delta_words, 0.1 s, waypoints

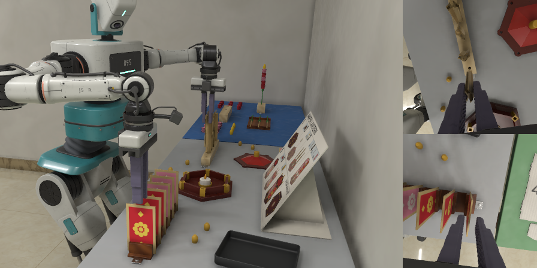R -133 397 820, 0 100 -1, -18 -1 -98, 20. L 35 369 1457, 0 100 0, 97 0 -24, 13. Base. Camera 559, 1 28 96, 100 -3 0

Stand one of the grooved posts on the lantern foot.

R left 1 up 1 ccw 1 L left 2 up 16 near 61 cw 18 close 13 B500500500
